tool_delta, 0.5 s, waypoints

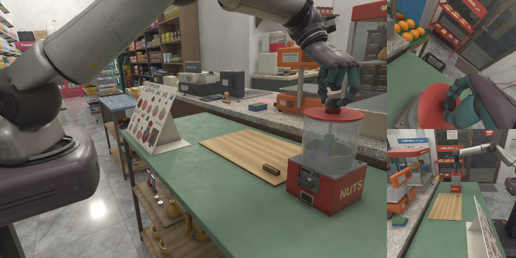R 327 124 536, 0 100 1, 47 1 -88, 26, tips 14 26 124, 23 67 125, 6 67 125, -9 41 58, -21 41 52. Base. Camera 391, -2 31 95, 100 7 0

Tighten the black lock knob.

R499499499499500540486t504504499i500500500m500500500r499502500l500500500 B500500500
